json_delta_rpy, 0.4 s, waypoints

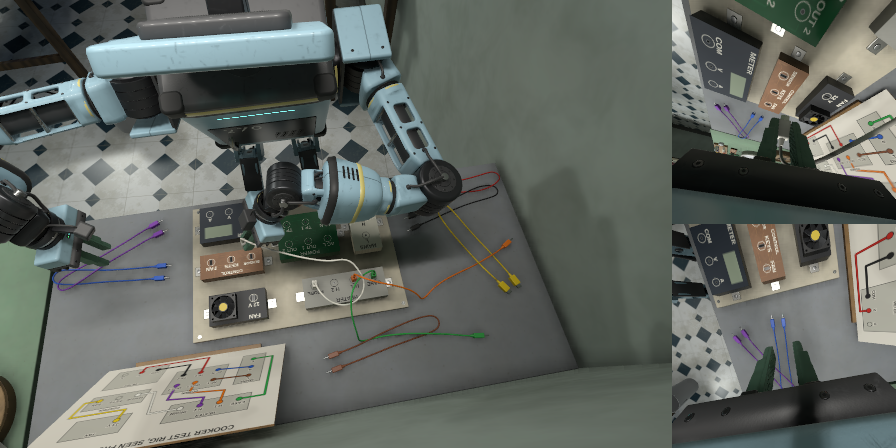R 400 -358 224, 1 18 -98, 100 0 1, 25. L 396 -68 169, 12 -53 -84, 97 23 0, 16. Base. Camera 719 82 932, -40 7 -91, 16 99 0

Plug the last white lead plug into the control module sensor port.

{"right": {"position": {"x": 0.2, "y": 0.3, "z": -0.1}}, "left": {"position": {"x": -9.7, "y": -11.4, "z": -73.1}, "rotation": {"roll": -4.6, "pitch": -1.1, "yaw": -12.9}, "grip": 0.00}, "base": {"forward": 0.1, "left": -0.1, "turn_left": 0.0}}
